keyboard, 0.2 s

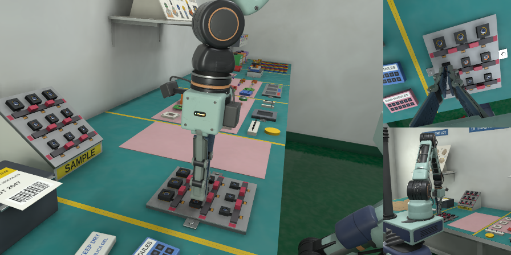R 36 284 463, -1 100 -1, 31 1 95, 5. Base. Camera 330, 3 34 94, 100 -8 0

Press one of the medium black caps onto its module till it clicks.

> a3 f8 w1 z3
